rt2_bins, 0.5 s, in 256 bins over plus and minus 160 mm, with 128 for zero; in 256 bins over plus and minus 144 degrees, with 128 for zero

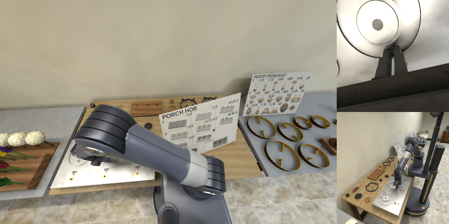R 203 492 80, 0 -1 -100, -14 -99 1, 8. Base. Camera 13 149 778, 59 -5 -81, -9 -100 0

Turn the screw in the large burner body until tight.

0 128 129 128 128 128 115 226 128 128 128
